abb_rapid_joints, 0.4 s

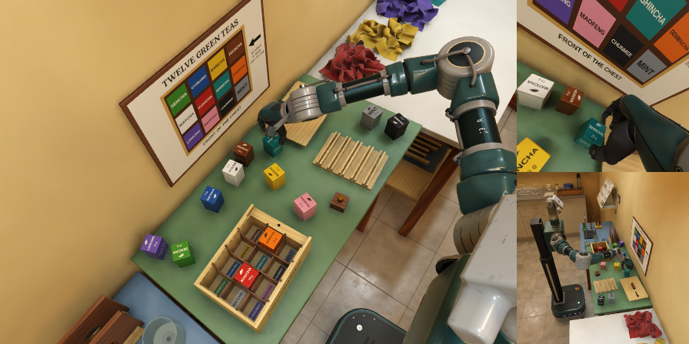R joints 108 62 -122 100 59 -49 64, 604 -309 79, 3 1 -100, 98 -19 3, 36, tips 15 12 124, 14 82 126, 7 43 74, -10 40 66, -21 39 60. Torso joints 626. Base. Camera 220 189 887, 36 -39 -85, -82 -57 -9
MoveAbsJ [107.6,62.4,-122.3,100.1,59.5,-48.8,64.1], vmax, fine, tool0;
g_MoveTo 35.6;
Set_thumb [14.9,11.9,124.4];
Set_index [14.4,81.7,125.7];
Set_middle [6.5,43.3,74.1];
Set_ring [-9.8,40.3,66.1];
Set_little [-21.1,38.8,59.5];
Set_torso [625.9];
Set_base [0.0,0.0,0.0];

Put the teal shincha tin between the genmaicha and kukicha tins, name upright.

MoveAbsJ [104.9,61.9,-122.4,99.3,56.9,-46.9,66.1], vmax, fine, tool0;
g_MoveTo 26.0;
Set_thumb [15.0,18.3,124.4];
Set_index [15.2,73.9,125.7];
Set_middle [6.5,43.3,74.2];
Set_ring [-9.9,40.1,65.9];
Set_little [-21.0,39.5,58.7];
Set_base [-0.1,-0.2,0.0];
